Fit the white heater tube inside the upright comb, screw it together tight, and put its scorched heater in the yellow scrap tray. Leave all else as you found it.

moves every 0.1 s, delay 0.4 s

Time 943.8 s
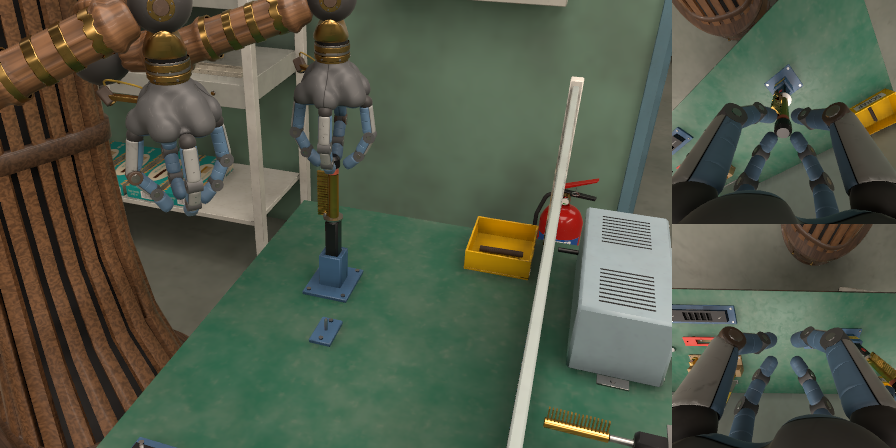C531 R445622474500600500590500544036t500472679i527500679m500528679r472500679e347584456 L499633529500600499510501599036t500528679i528500679m500473679r473500679e399588542

L500499500501445500500
L500499501501445500500
L499499501500446500500e504466475
L499499501500447500500
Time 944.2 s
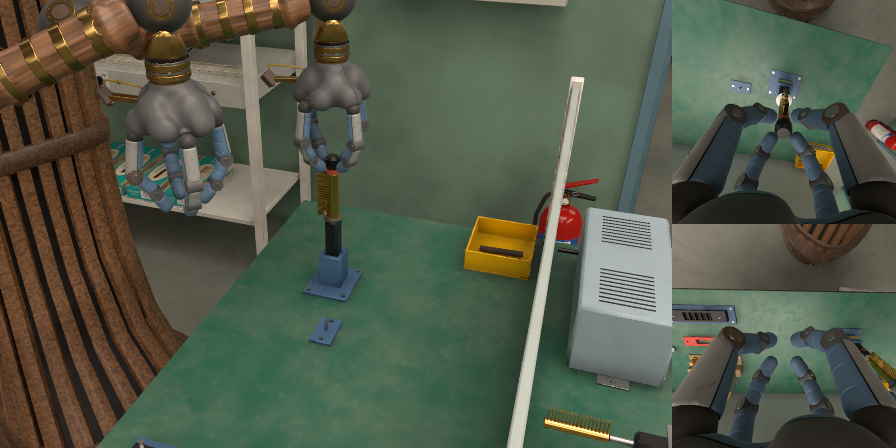C531 R445622474500600500590500544036t500472679i527500679m500528679r472500679e347584456 L499633529500600499431501572035t500528679i527500679m500473679r472500679e395574526

L500499501501447500500
L500499502501447500500
L500499501500448500500e509469483
L500499501500448499500
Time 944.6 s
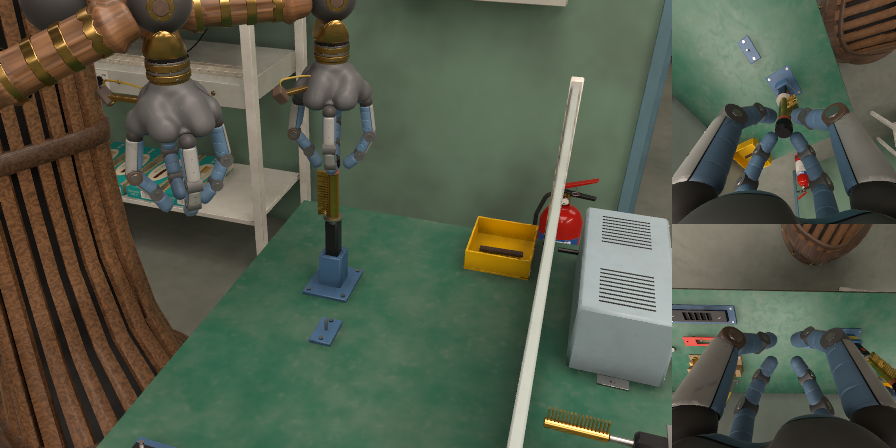C531 R445622474500600500590500544036t500472679i527500679m500528679r472500679e347584456 L499633528500600499400500498035t500528679i527500679m500473679r472500679e396559514

L499499501500448500500
L499499501500451500500
L500499502500457500500e510476491
L499499502501473500500
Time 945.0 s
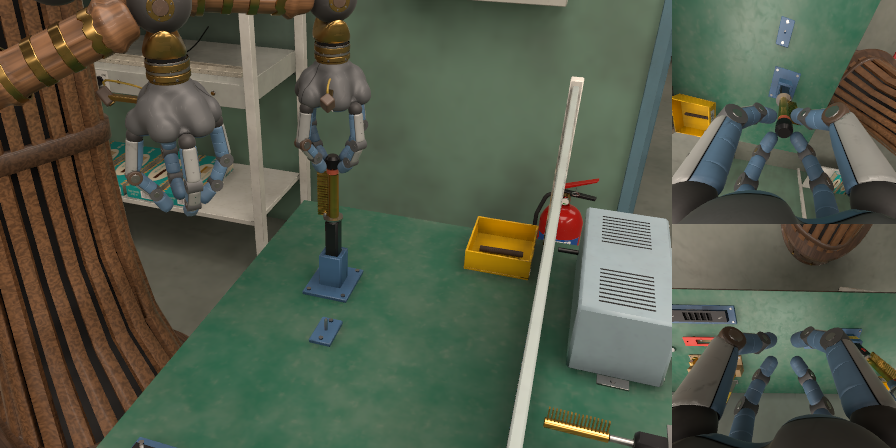C531 R445622474500600500590500544036t500472679i527500679m500528679r472500679e347584456 L499633529500600500432500427035t500528679i527500679m500473679r472500679e399546506

L500499501500490500500
hold
hold
L499499501500501500500t500497500i498500500m500502500r503500500
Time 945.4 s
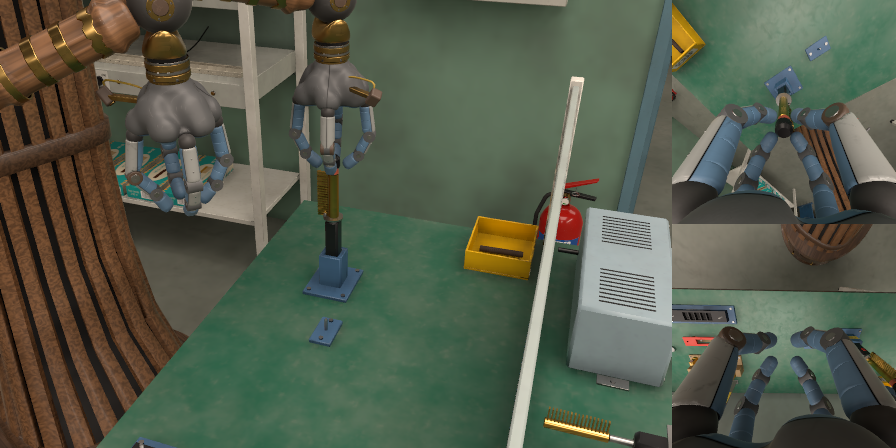C531 R445622474500600500590500544036t500472679i527500679m500528679r472500679e347584456 L499633529500600500493500400035t500528679i527500679m500473679r472500679e403534502

L499499501500502500500t500494500i495500500m500505500r506500500
L500500501500504500500
L500500502500505500500t500494500i495500500m500505500r506500500
L500500502500506500500t500494500i495500500m500505500r506500500
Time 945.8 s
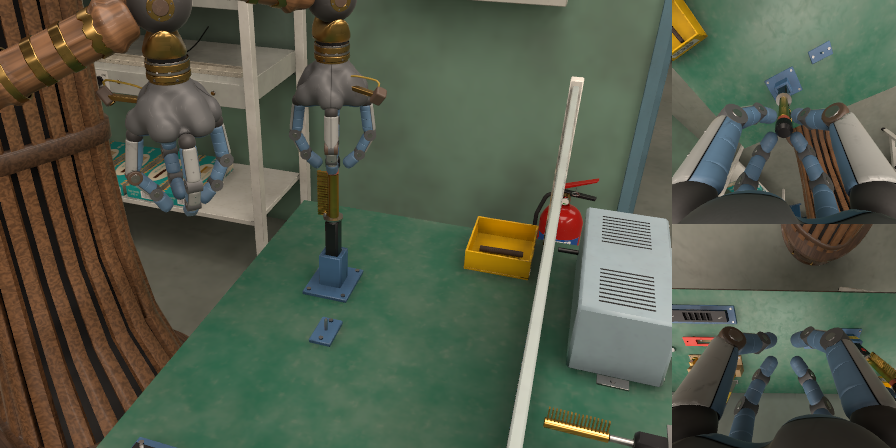C531 R445622474500600500590500544036t500472679i527500679m500528679r472500679e347583457 L499633529500600500497500400035t500528679i527500679m500473679r472500679e403533501

L500500501500510500500t500494500i495500500m500505500r506500500
L499500501500523500500t500498499i498500499m500502499r503500498
L499500501500536500500t500492495i488501493m500513493r513500492
L500500501500545500500t500485490i478501486m501522486r522499485
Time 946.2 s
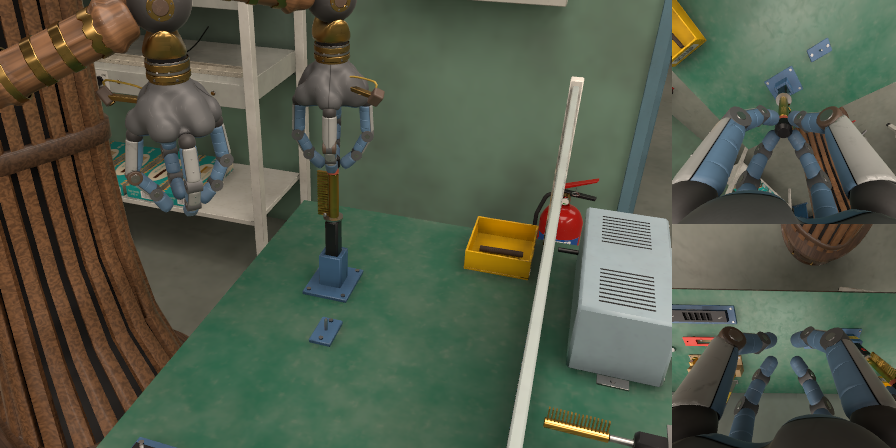C531 R445622474500600500590500544036t500472679i527500679m500528679r472500679e347583457 L499633529500600500491500400024t500521679i522500679m500477679r478500680e403533501

L500500502500551500500t500480488i473501482m501528482r528499482e494527512
L500499502499553500500t500482489i474502484m502527483r527498483
L500499502499553500500
L500499502500552500500m503526484
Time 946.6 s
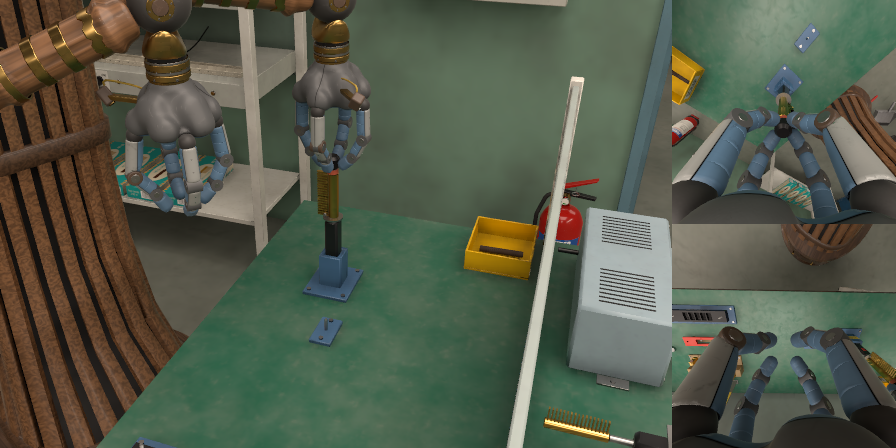C531 R445622474500600500590500544036t500472679i527500679m500528679r472500679e347583457 L499633528500600500452500412020t500519679i520499679m499479679r481501679e401539503

L500499501500552500500e498529518
L500499501499553500500
L500499501499554500500
L500499501500555500500i475503485m504526484r526496484e502531524
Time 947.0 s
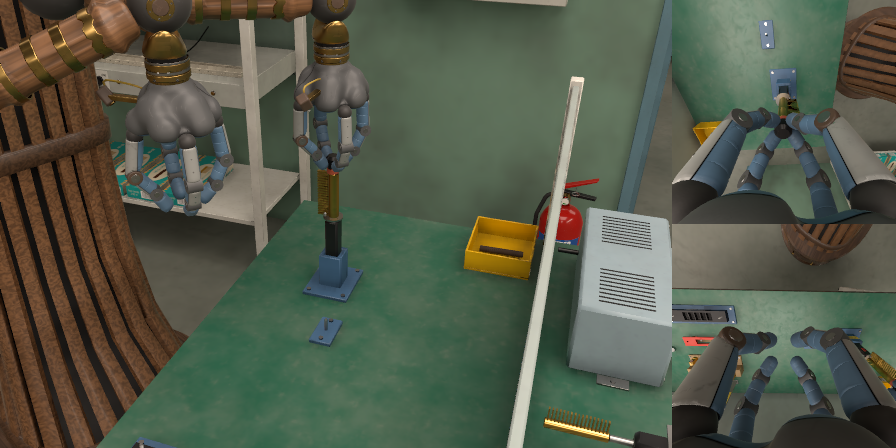C531 R445622474500600500590500544036t500472679i527500679m500528679r472500679e347584456 L499633529500600500407500463018t500518678i519498678m498480678r481501678e397552510

L499499501500555500500
L499499502499555501500
L500499502499556501500e508530530
L500499501499557500500
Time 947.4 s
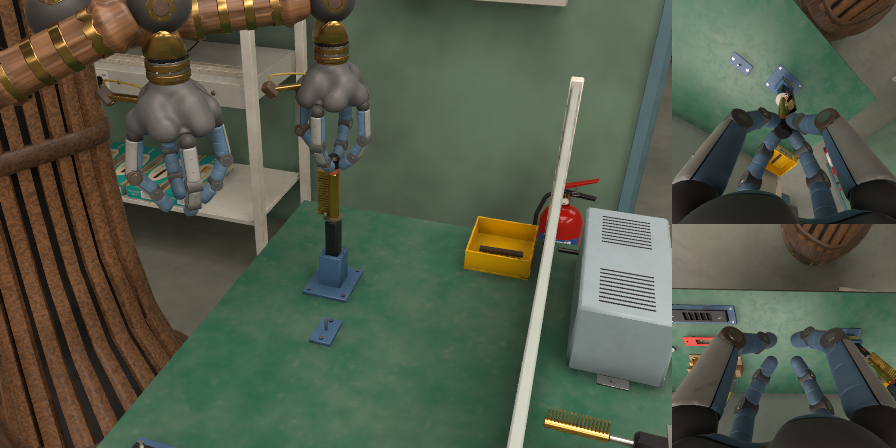C531 R445622474500600500590500544036t500472679i527500679m500528679r472500679e347584456 L499633529500600500414500551018t500518678i519498678m499480678r481501678e395566519

L499499501500558500500e511529534
L499499502500558500500i474504484
L499499501499558501500e516524534
L500499502499556501500
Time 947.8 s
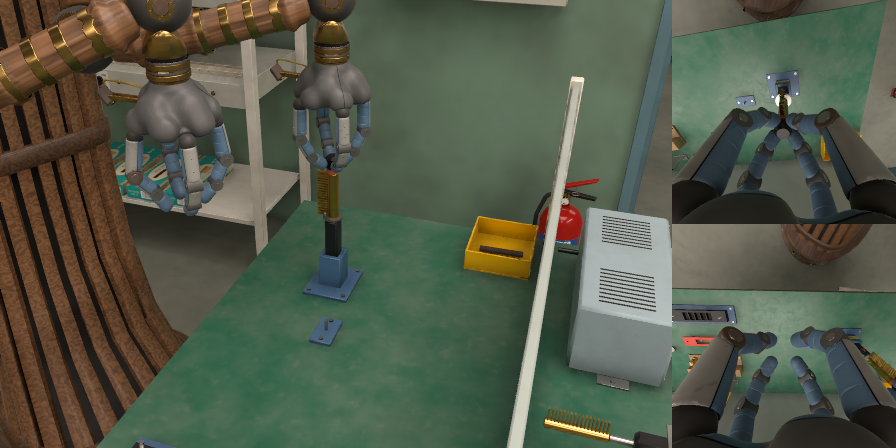C531 R445622474500600500590500544036t500472679i527500679m500528679r472500679e347583456 L499633529500600500481500598018t500518678i520499678m499480678r482500678e396579532

L500500501499550500500e515516528
L499500502499540500500
L499499501499522500500
hold
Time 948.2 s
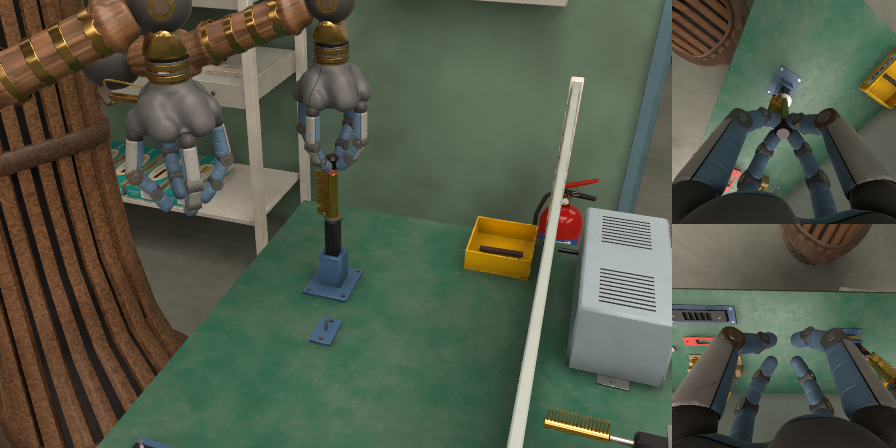C531 R445622474500600500590500544036t500472679i527500679m500528679r472500679e347584456 L499633529500600501555499584018t500518678i520499678m500480678r482500678e401592548

Lt500486492i479503488m503522487r521496488
Lt500488493i482503490m503519489r518496490
hold
Lt500489494i483503491m503517490r516496491
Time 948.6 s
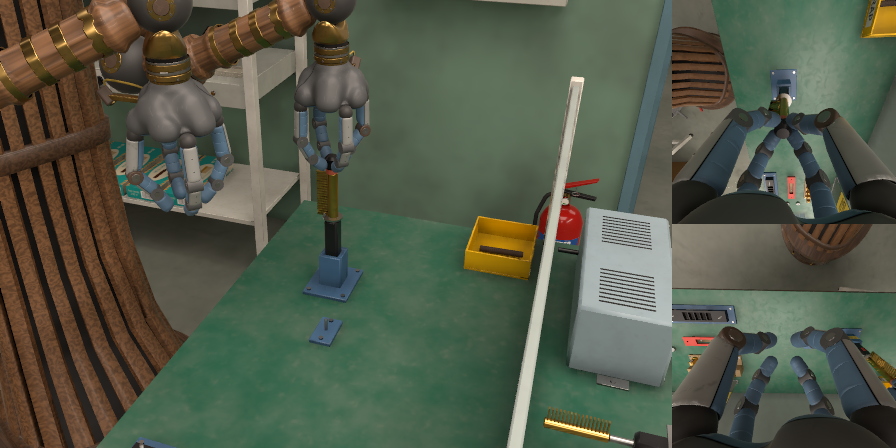C531 R445622474500600500590500544036t500472679i527500679m500528679r472500679e347583456 L499633529500600500592500540018t500518678i520499678m500480678r482500678e406598559

Lt500495497i492501496m501508496r508498496
L499498501500498500500t500500499i500499500m499500500r500501500
L499498501500495500500t500501500i501500500m500499500r499500500
L499499501500491500500t500501500i501500500m500499500r499500500
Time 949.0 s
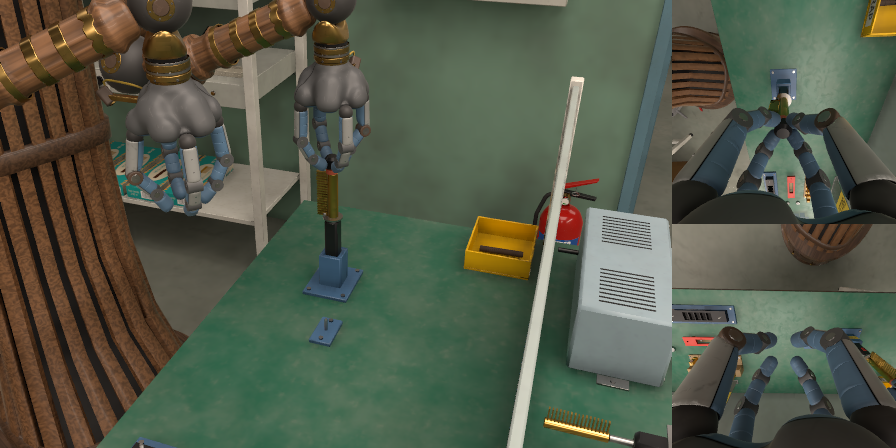C531 R445622474500600500590500544036t500472679i527500679m500528679r472500679e347583456 L499633529500600500592500540019t500518678i520500678m500480678r482500678e406598559

L499499501500479500500t500502499i502500499m500498499r498500499e495491483
L499498501500465500500t500503499i503500499m500497499r497500499
L499498500500454500500t500507500i506500500m500494500r493500500e489481467
L499499500501447500500r494500500
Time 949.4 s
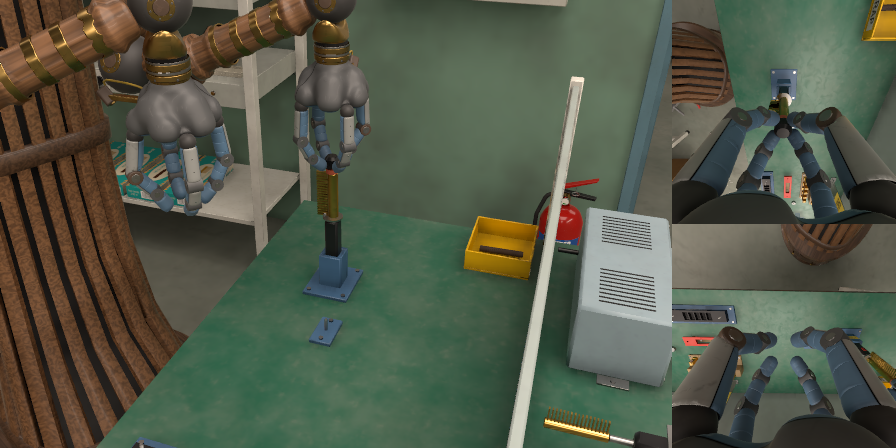C531 R445622474500600500590500544036t500472679i527500679m500528679r472500679e347583456 L499633529500600500589500545023t500520679i522500679m500478679r480500679e405598558

L499499500501444500500i502500501m500498501r496500501e489473461
L500499501501443500500t500501500
L499499501500442500500e492468461
L499499501500442500500
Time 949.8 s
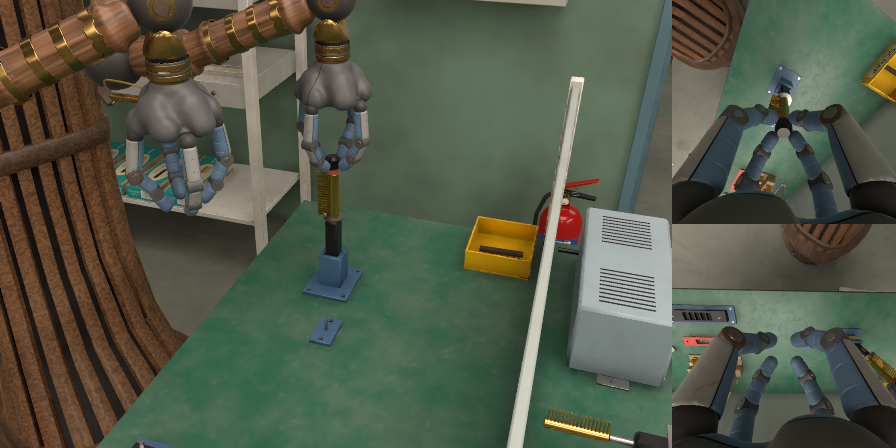C531 R445622474500600500590500544036t500472679i527500679m500528679r472500679e347583456 L499633529500600499551501586032t500525678i526500678m500474678r475500678e401593549

L499499501501443500500e497466466
L500499501501445500500
L500499501501446500500e501467472
L500499501501445500500
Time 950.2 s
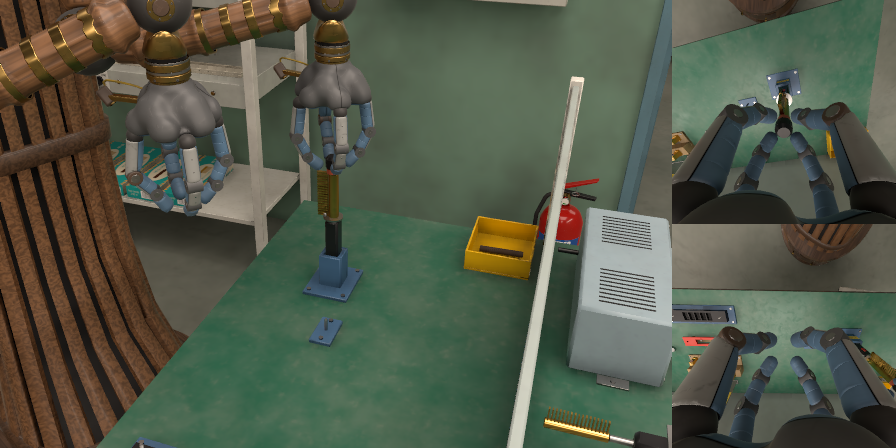C531 R445622474500600500590500544036t500472679i527500679m500528679r472500679e347584456 L499633529500600499467501594035t500527679i527500679m500473679r472500679e397580533

L499499501500446500500e504467476
L499499501500447499500
L500499502501447500500
L500499502501448500500e509469482
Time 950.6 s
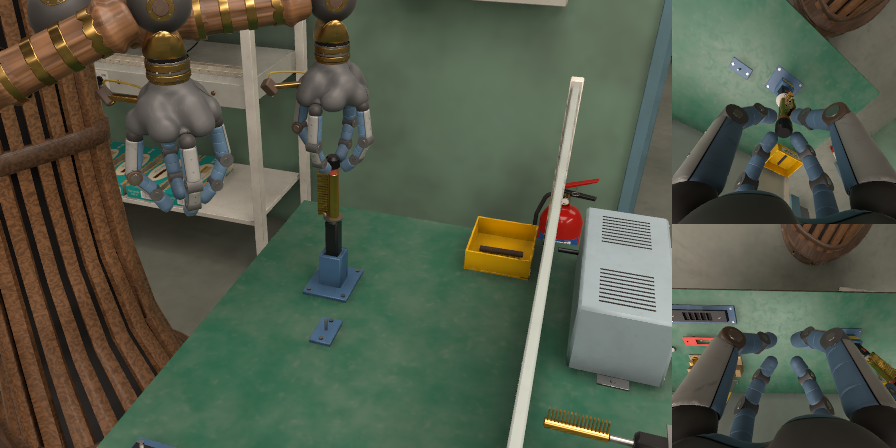C531 R445622474500600500590500544036t500472679i527500679m500528679r472500679e347583456 L499633529500600500412500548035t500527678i527500679m500473679r472500679e396566519

L500499501500448500500
L500499500500448500500
L499499501500448500500
L499499501500451500500e510473489
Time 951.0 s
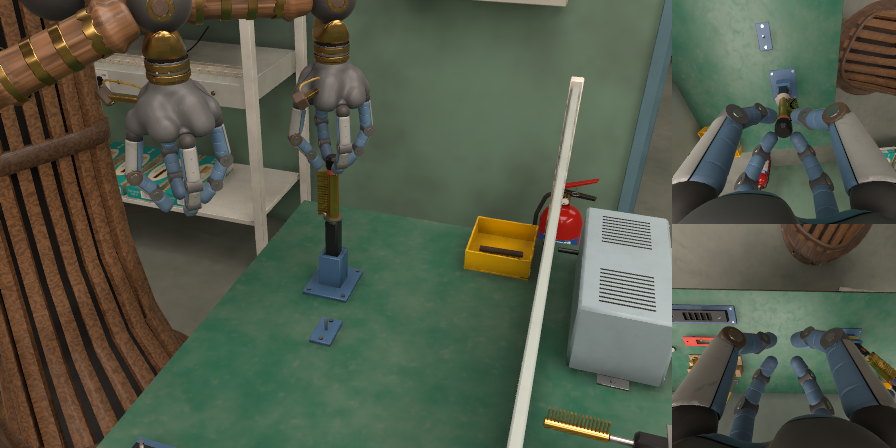C531 R445622474500600500590500544036t500472679i527500679m500528679r472500679e347584457 L499633529500600500408500460035t500527678i527500679m500473679r472500679e397552510

L500499502500456500500
L500499501501473500500
hold
L499499501500499499500
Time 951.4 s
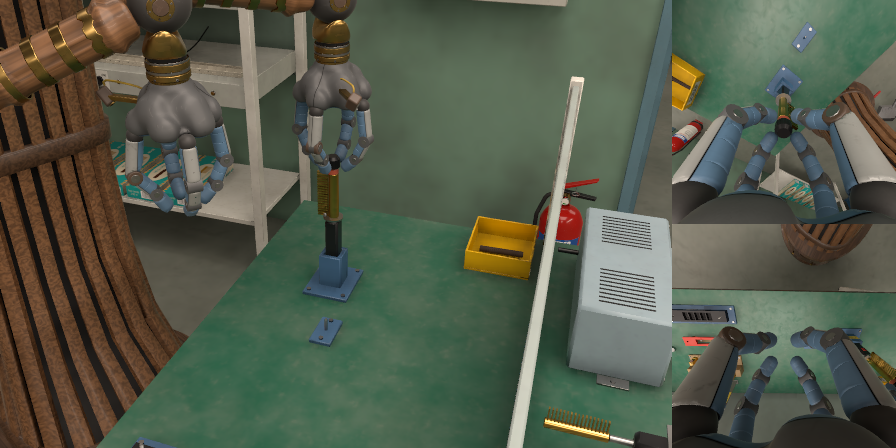C531 R445622474500600500590500544036t500472679i527500679m500528679r472500679e347584456 L499633528500600500455499411035t500527678i527500679m500473679r472500679e401539504

hold
L499500502500500500500
Lt500498501i497500500m500503500r503500500
L500500501500501500500t500496501i495500500m500505500r506500500
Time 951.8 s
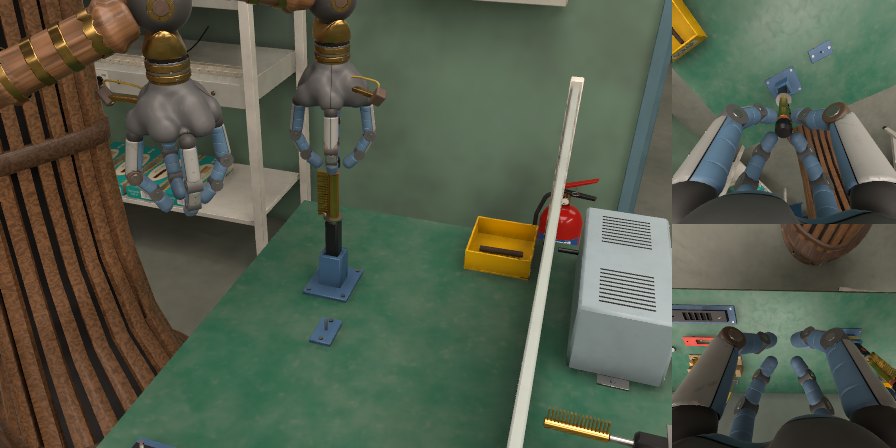C531 R445622474500600500590500544036t500472679i527500679m500528679r472500679e347583457 L499633528500600500496500400035t500527678i527500679m500473679r472500679e403533501

L500499501500502500500t500495500i494500500m500505500
L500499501500503500500t500494500i494500500m500506500r506500500
L500500501500505500500t500494500i494500500m500506500r506500500
L500500501500507500500t500494500i499500500m500506500r503500500
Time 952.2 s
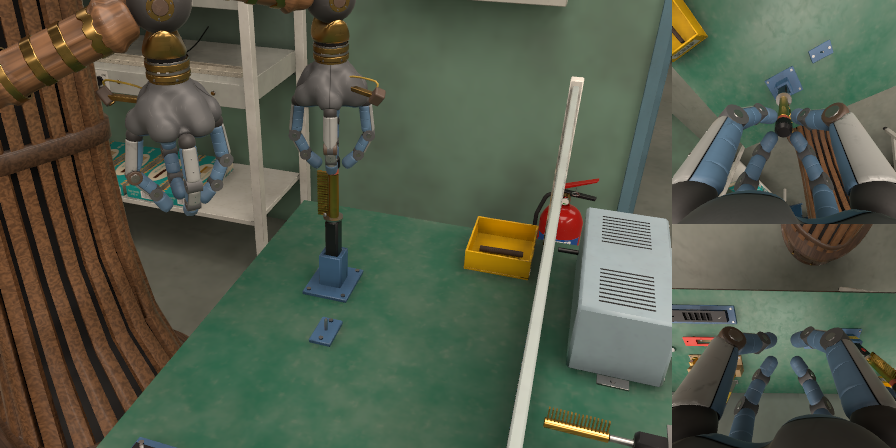C531 R445622474500600500590500544036t500472679i527500679m500528679r472500679e347583457 L499633529500600500496500400033t500527679i526500679m500474679r474500679e403533501

L499500501500510500500t500494496i490500494m500510494r510500494
L499501502499521500500t500487491i479501487m500520487r521500487
L500501502499534500500t500481487i471501481m500529480r529500481e497517506
L500500501500544500500t500482489i473501483m501527483r527499483
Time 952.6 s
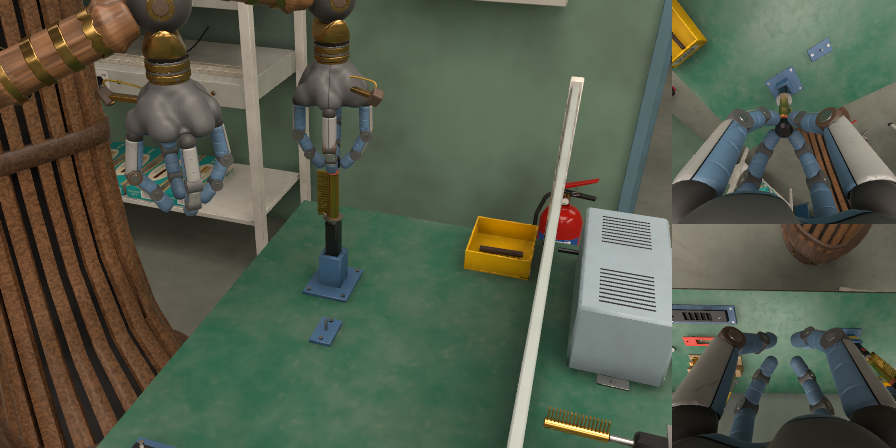C531 R445622474500600500590500544036t500472679i527500679m500528679r472500679e347583457 L499632528500600500490500401023t500521680i521499680m500479680r479500680e402534501

L500499501500550500500r527498483
L500499502500552500500i474503484
L499499502500553500500m503526484r527496483e496528515
L499499502500553500500
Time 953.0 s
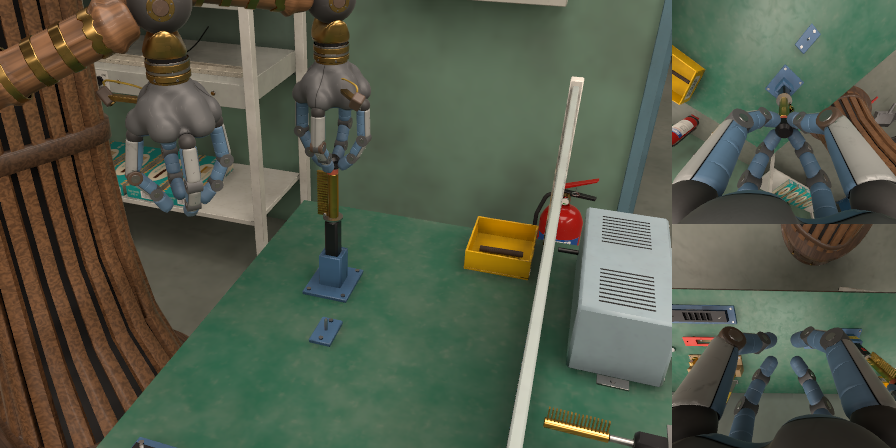C531 R445622474500600500590500544036t500472679i527500679m500528679r472500679e347584457 L499633528500600500453500412019t500520678i519499678m499481678r480501679e401538503

L500499501499552500500
L500499501499552500500
L500499502500554500500i474504484m504526484r527495483e501530521
L500499502500555500500
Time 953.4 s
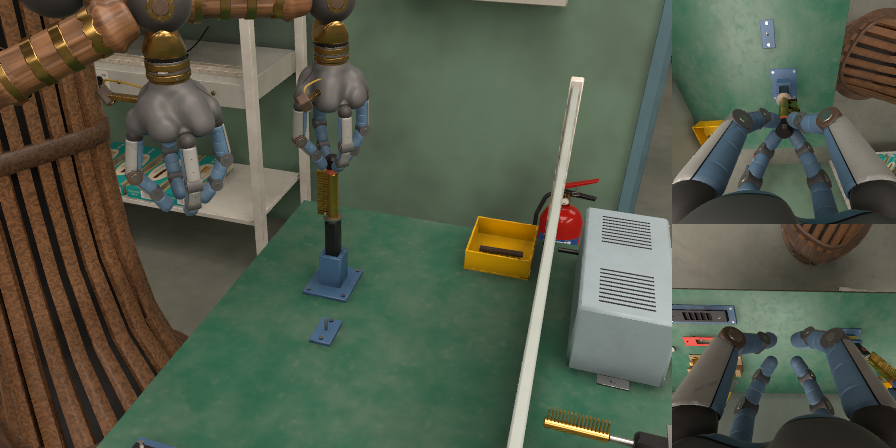C531 R445622474500600500590500544036t500472679i527500679m500528679r472500679e347584456 L499633529500600500404500471019t500519678i519498678m498481678r480502679e397551509

L500499501500555500500
L500500501500555500500e506531528
L499500502500556501500i474505484
L499499502499557501500
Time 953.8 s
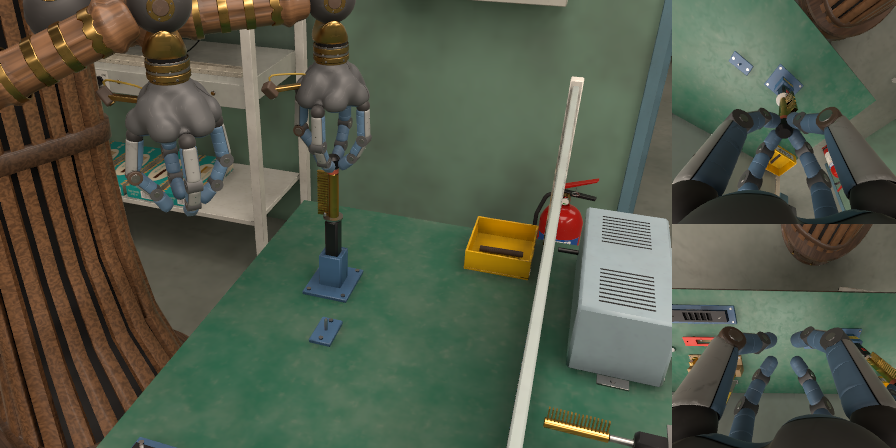C531 R445622474500600500590500544036t500472679i527500679m500528679r472500679e347584456 L499633529501600500413500550019t500519678i519498678m499481678r480501679e395565518

L500499501499557500500e511529533
L500499501499557500500
L500499501500558500500e515524534
L500500502500556500500m504526483r527494482
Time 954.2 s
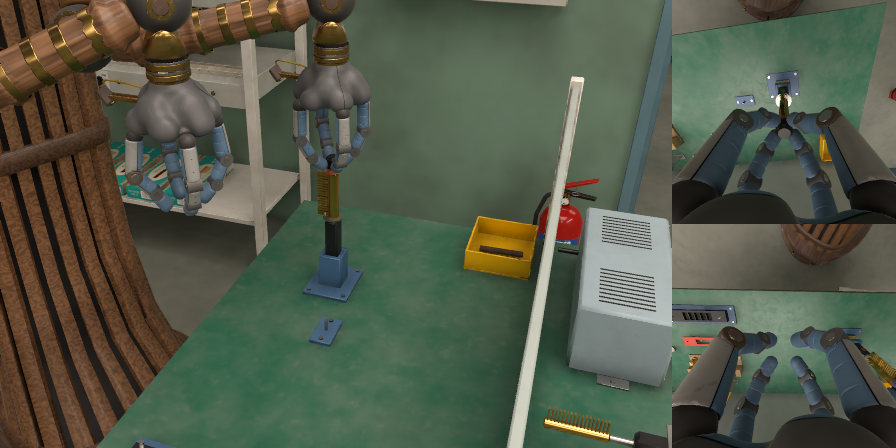C531 R445622474500600500590500544036t500472679i527500679m500528679r472500679e347584456 L499633529500600501479499598019t500519678i519499678m499481678r480501679e396579531

L499500502499551501500e516517529
L499499502499542501500
L500499501499524500500
hold
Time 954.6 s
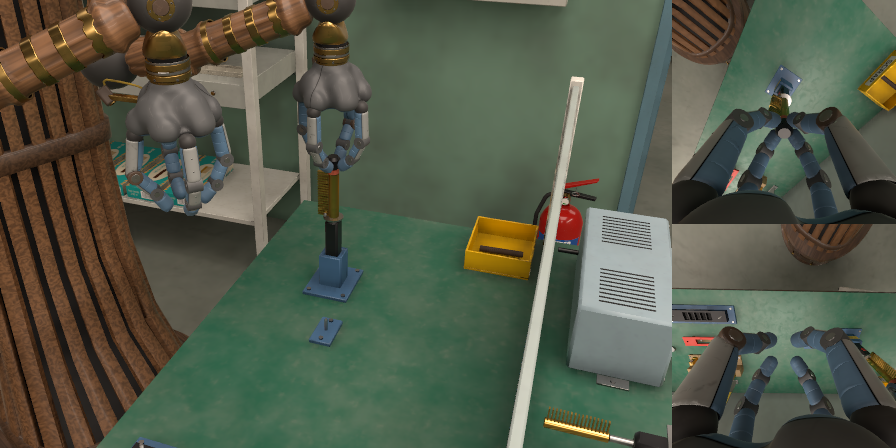C531 R445622474500600500590500544036t500472679i527500679m500528679r472500679e347584456 L499633528501600501562499579019t500519678i519499678m499481678r480501679e400591547

hold
hold
hold
hold
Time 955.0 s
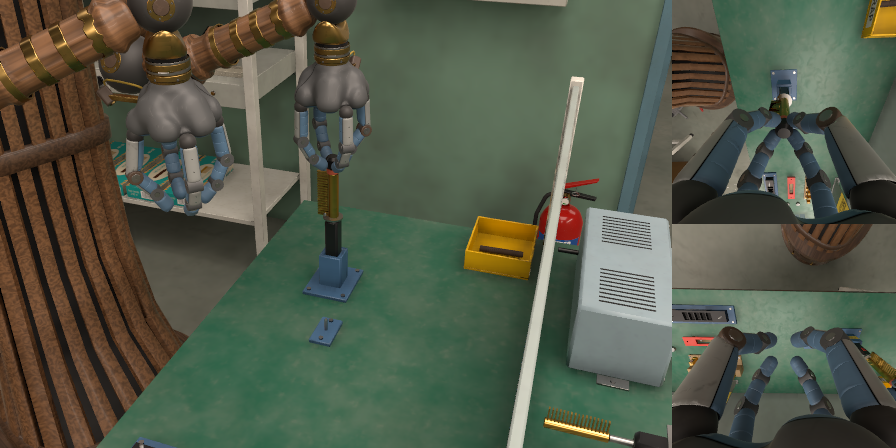C531 R445622474500600500590500544036t500472679i527500679m500528679r472500679e347584456 L499633529500600500592500539019t500519678i519499678m500481678r481500678e406598558

L499499500i474505484m504526484r526495484
hold
hold
Li475504485m503524485r525497484
L499499501500499500500t500492496i487502494m501512494r513498494
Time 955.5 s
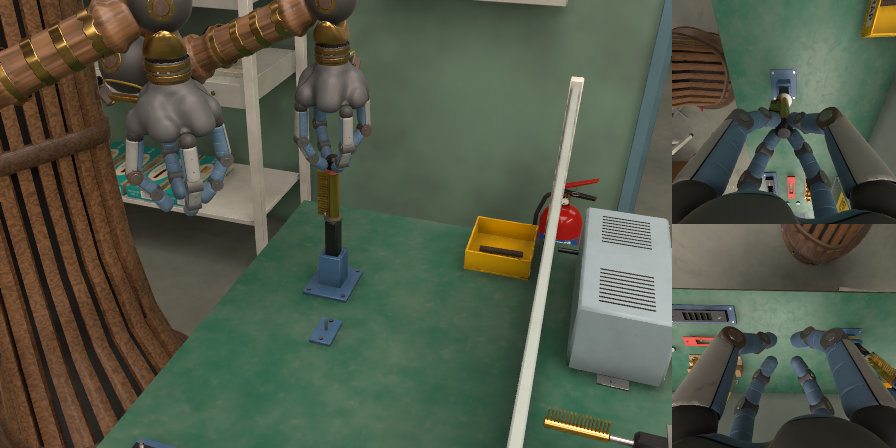C531 R445622474500600500590500544036t500472679i527500679m500528679r472500679e347584456 L499633529500600500592500540019t500519678i519499678m500481678r481500678e406598558

L499498501500498500500t500501500i500499500m499500500r500501500
L499498501500494500500i501500500m500499500r499500500
L499499501500488500500t500501499i501500499m500499499r499500499e497494489
L499499501500475500500t500501499i501500499m500499499r499500499
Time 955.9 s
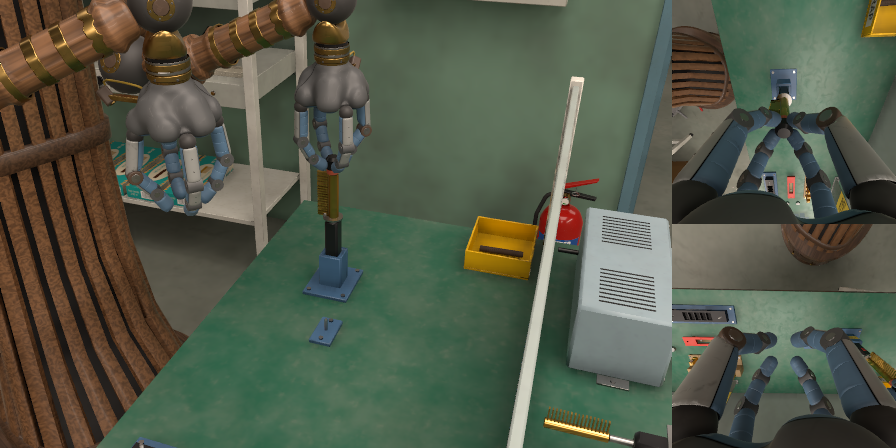C531 R445622474500600500590500544036t500472679i527500679m500528679r472500679e347584456 L499633528500600500592500540019t500519678i520500679m501481678r481500678e405598558

L499499501500462500500t500503499i502500499m500498499r497500499e490486474
L499498500500452499500t500506500i506500500m499495500r495500500
L499499500500446500500t500504500i505500500e488475462
L499499501500443500500t500502501
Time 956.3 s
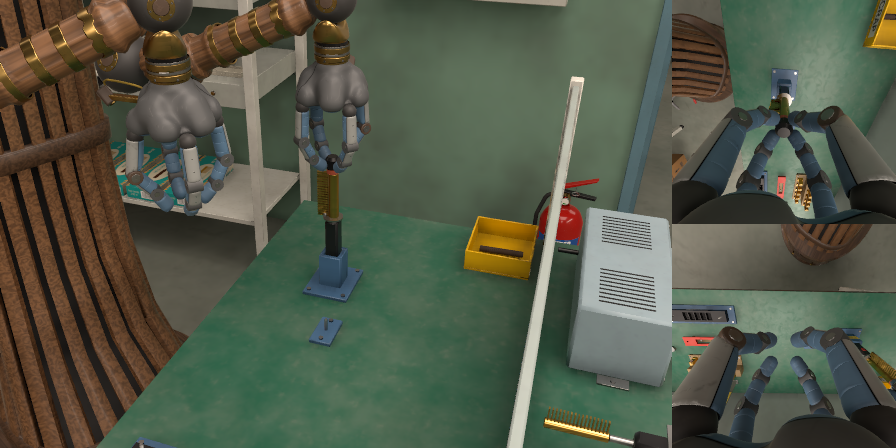C531 R445622474500600500590500544036t500472679i527500679m500528679r472500679e347583456 L499633528500600500585500553024t500522678i522500679m501478679r478500679e405597556

L499499501501442500500e491469461
L500499501501443500500
L500499500501443500500e496466464
L500499501501444500500
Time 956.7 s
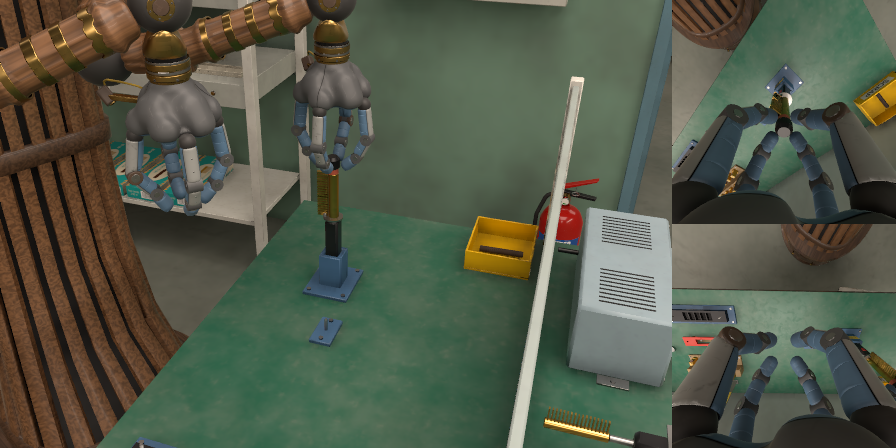C531 R445622474500600500590500544036t500472679i527500679m500528679r472500679e347583456 L499633528500600499536501593033t500527678i526500678m500474678r474500678e399589544

L499499501500445500500e500466470
L499499501500445500500
L500499501501445500500
L500499501501447500500e505468477
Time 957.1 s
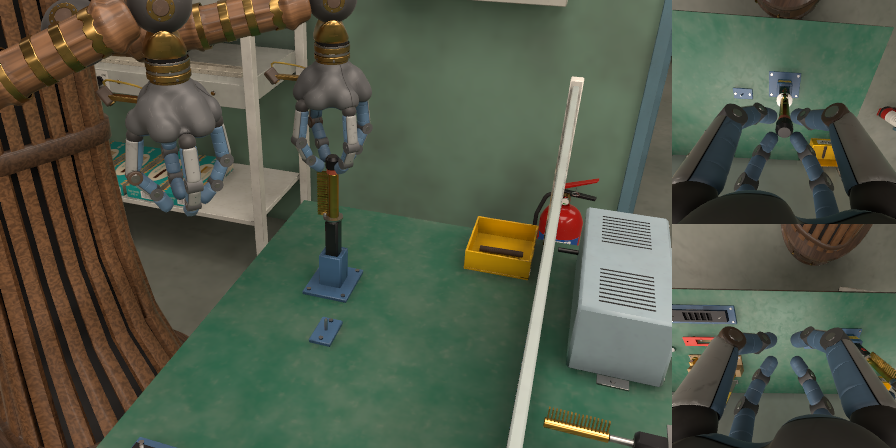C531 R445622474500600500590500544036t500472679i527500679m500528679r472500679e347583456 L499633528500600500443500582034t500527679i527500678m500473679r473500679e396575528

L500499501500448499500
L500499501500448499500
L499499502501448500500
L499499501500448501500e511468483
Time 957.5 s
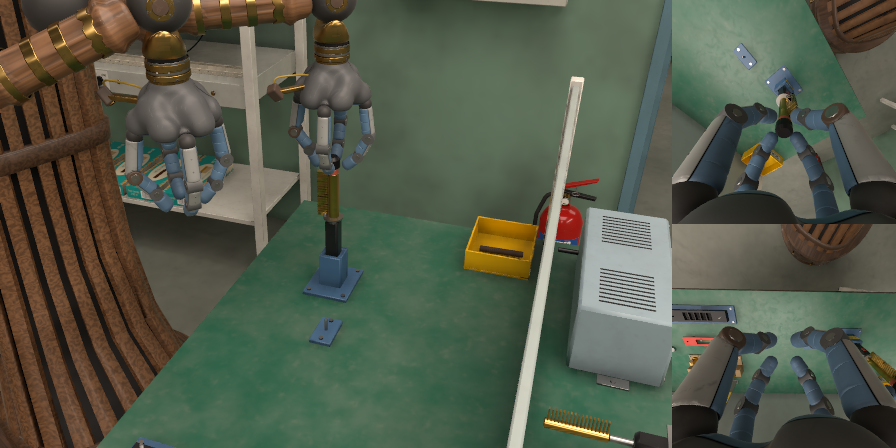C531 R445622474500600500590500544036t500472679i527500679m500528679r472500679e347583457 L499633528500600500403500523034t500527679i527500678m500473679r473500679e396561516

L500499501500448500500
L500499501500449500500
L500499501500452500500
L499499501500460500500
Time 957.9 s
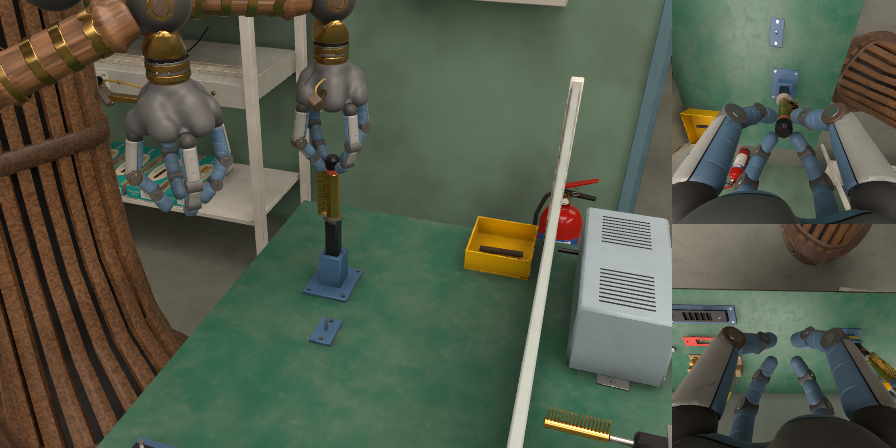C531 R445622474500600500590500544036t500472679i527500679m500528679r472500679e347583456 L499633528500600500421500439034t500527679i527500678m500473679r473500679e398548508

L499499501501478500500
hold
hold
hold
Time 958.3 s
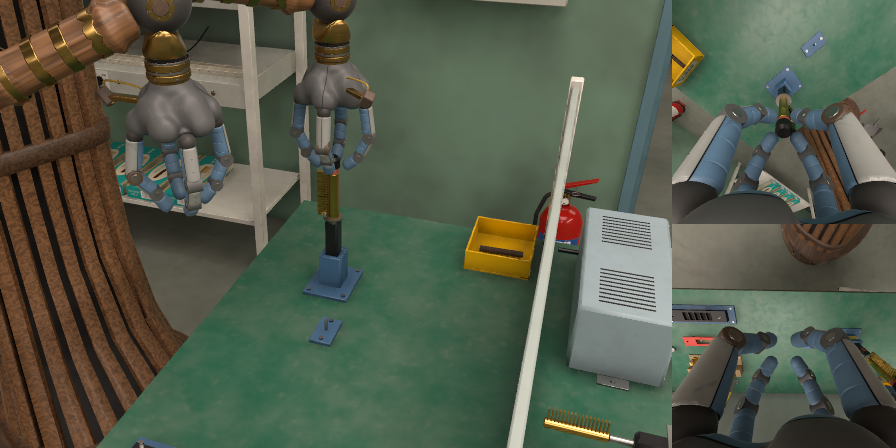C531 R445622474500600500590500544036t500472679i527500679m500528679r472500679e347584456 L499633528500600499483499401034t500527679i527500678m500473679r473500679e402536502

hold
hold
L500500502
hold
hold
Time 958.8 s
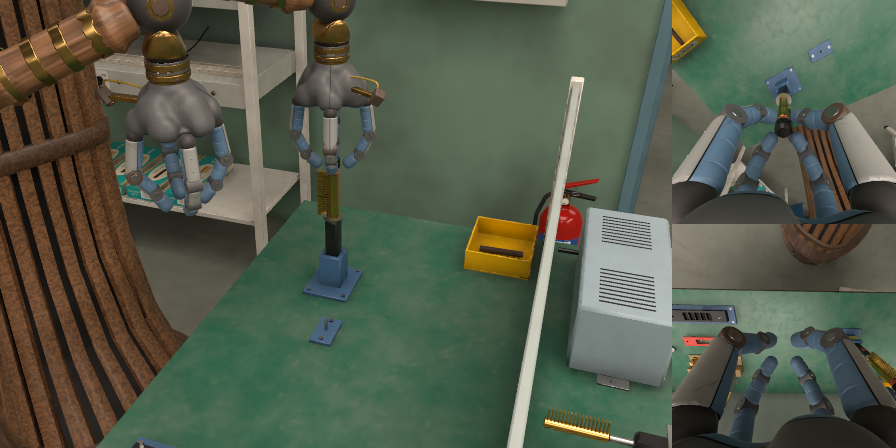C531 R445622474500600500590500544036t500472679i527500679m500528679r472500679e347584456 L499633528500600500495500400034t500527679i527500678m500473679r473500679e403533501

L499500501499501500500t500499500r501500500
L499500501499502500500t500495500i496500500m500504500r505500500
L500500502500503500500
L500499501500504500500t500495500i496500500m500504500r505500500e502500500
L500500501500507500500t500495500i495500500m500505500r505500500e501501500
L500500501500511500500t500495500m500505500r505500500
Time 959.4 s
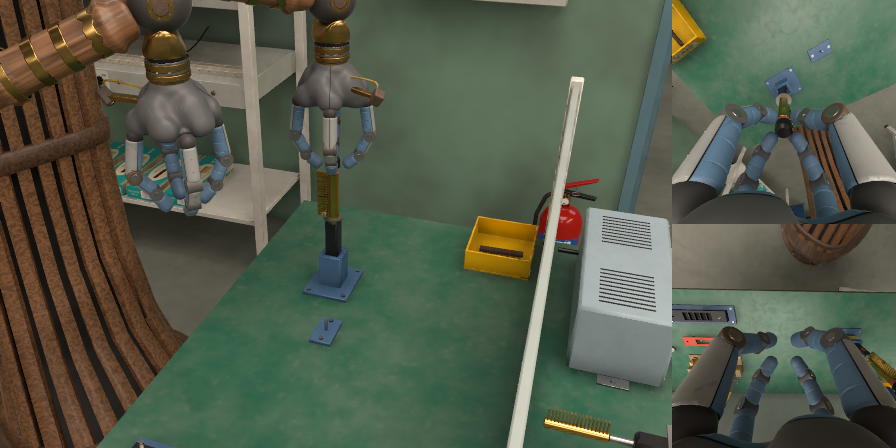C531 R445622474500600500590500544036t500472679i527500679m500528679r472500679e347584456 L499633528500600500494500400034t500526679i527500678m500473679r473500679e403533501

L499500502500522500500t500500499i495500500m500502500r501500500
L499500502500535500500t500496498i495500498m500506497r506500497
L500500502500545500500t500489494i485500492m501516491r516500491
L500500502500551500500t500482490i477500485m501525485r526499484e494527512
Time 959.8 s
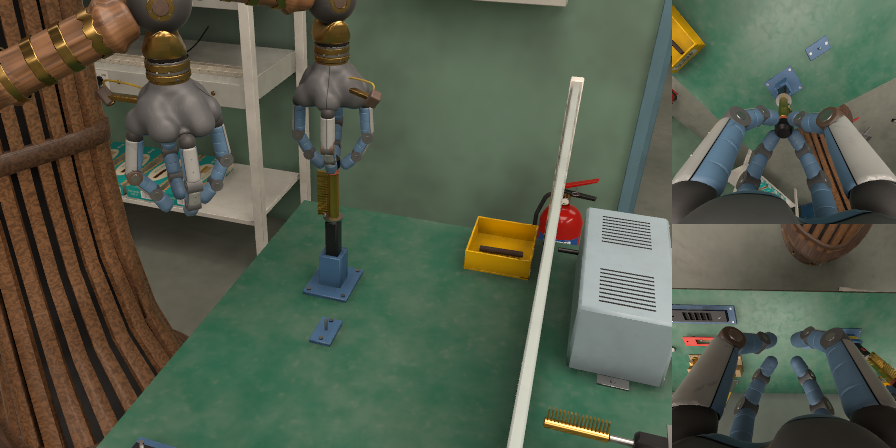C531 R445622474500600500590500544036t500472679i527500679m500528679r472500679e347584456 L499633528500600500485500401023t500520679i522500679m500478679r479500679e403534501

L500500501499552500500t500481488i474500483m501527483r528499482
L500499501499552500500t500482489r527500483
L500499502500552500500m499526484r526501484
L500499502500552500500e498529518
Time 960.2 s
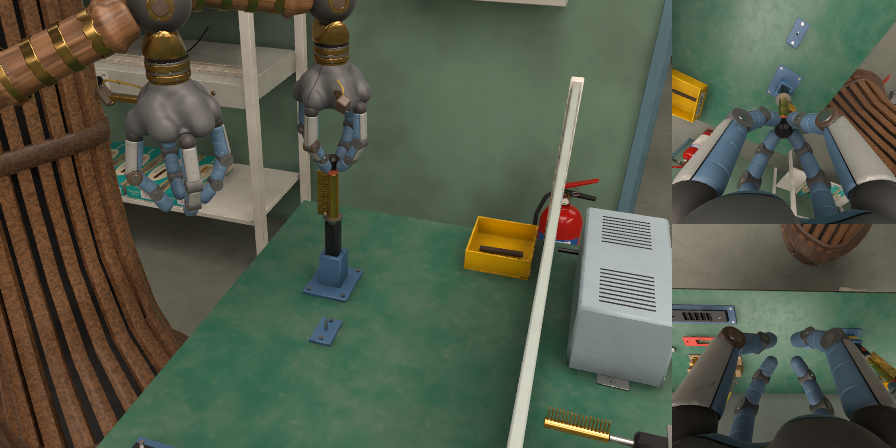C531 R445622474500600500590500544036t500472679i527500679m500528679r472500679e347584456 L499633529500600501435500424020t500519679i520500679m500479679r480500679e400542505

L500499501500553500500
L500499501500554500500
L500499501500554500500e502531524
L499499501499554501500
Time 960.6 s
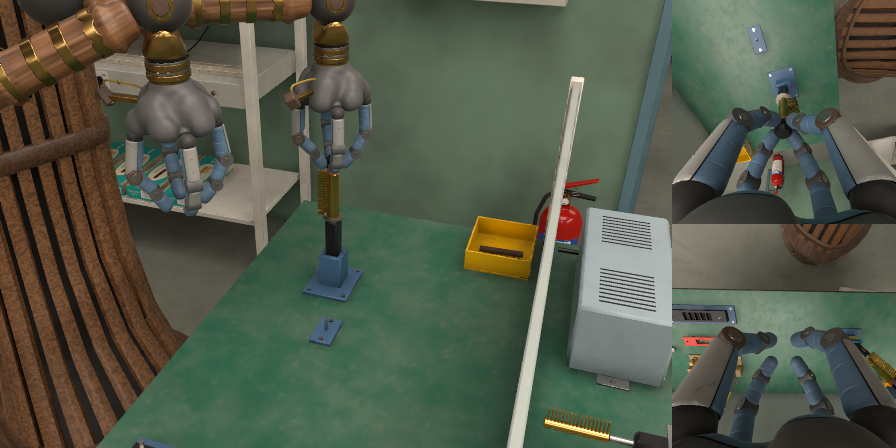C531 R445622474500600500590500544036t500472679i527500679m500528679r472500679e347584456 L499633529500600501400500493018t500518678i520500678m501480678r481499678e396555512

L499499502499555501500e506530527
L500499502500556500500
L500499501500557500500e509531532
L500499501499558500500
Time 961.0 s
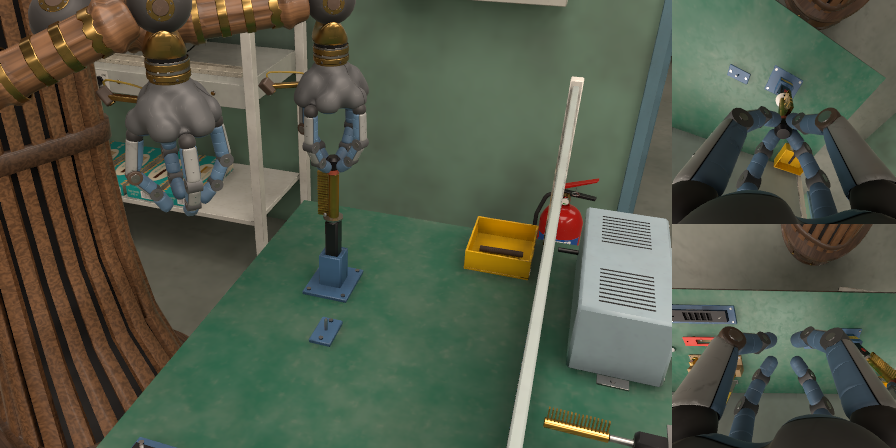C531 R445622474500600500590500544036t500472679i527500679m500528679r472500679e347584456 L499633528500600501427500568018t500518678i520500678m501480678r481499678e395568522

L500499501499558500500e513527535
L499499502500557500500
L499499501500555500500i475498484m498526484r525502484e515521533
L499500502499550501500
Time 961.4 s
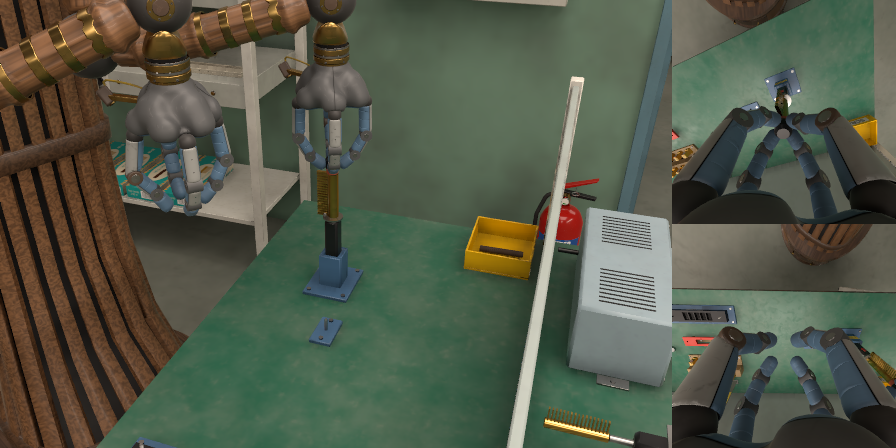C531 R445622474500600500590500544036t500472679i527500679m500528679r472500679e347584456 L499633528500600501503499600018t500518678i520500678m501480678r481499678e397582535

L500499502499540501500e513511521
L500499501499522500500
hold
Lt500486493i479499488m498522488r521502488
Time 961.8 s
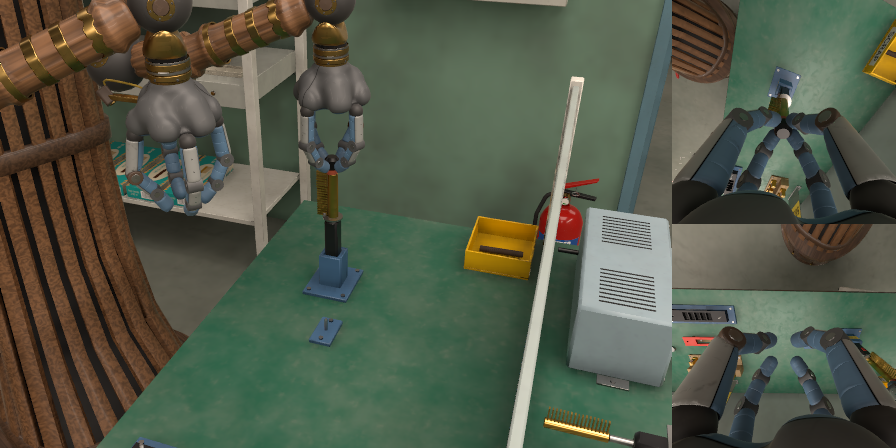C531 R445622474500600500590500544036t500472679i527500679m500528679r472500679e347584456 L499633528500600501577499564018t500518678i520500678m500480678r481500678e402594552

L499499501t500488494i482499490m498519490r518502490
hold
L499499501500500500500t500489494i484499491m498517491r516502491
Lt500495497i492499496m499508496r508501496
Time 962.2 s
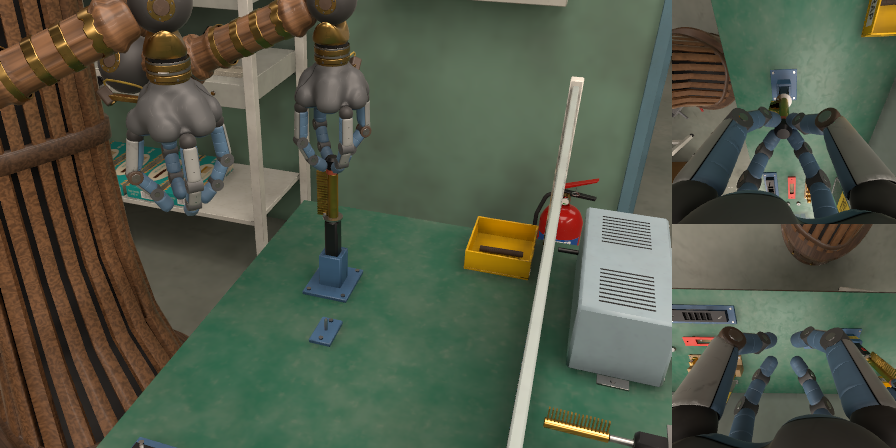C531 R445622474500600500590500544036t500472679i527500679m500528679r472500679e347583457 L499633529500600500592500540018t500518678i519500678m500480678r481500678e405597558

L499499501500498500500t500501500i500499500m501500500r500499500
L499499501500495500500i501500500m500499500r499500500
L499499501500491500500t500501500i501500500m500499500r499500500
L499499501500479500500t500502499i502500499m499498499r498500499e495492484
L500499501500465500500t500504499i503500499m499496499r496500499
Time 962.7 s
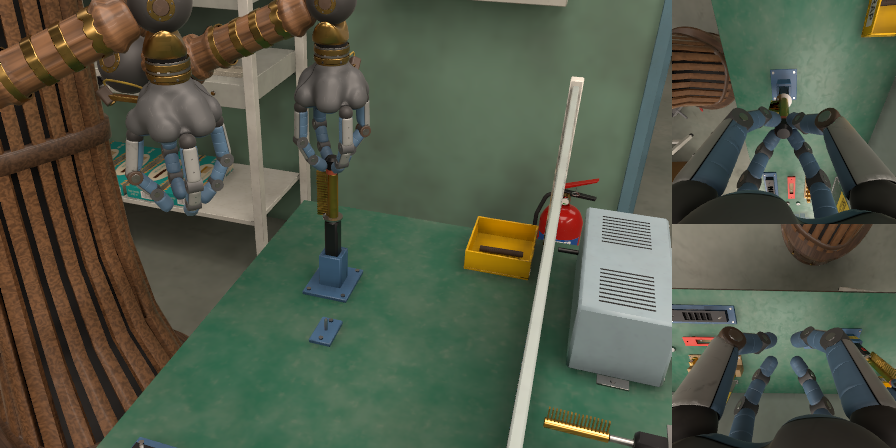C531 R445622474500600500590500544036t500472679i527500679m500528679r472500679e347583457 L499633529500600500592500540019t500519679i520500678m500480678r481500678e405597558

L499498500500454500500t500506500i506500500m500494500r494500500e489481468
L499499500500447500500i504500501m500496501e488476462
L499499500500444500500
L499499501501443500500e491471462
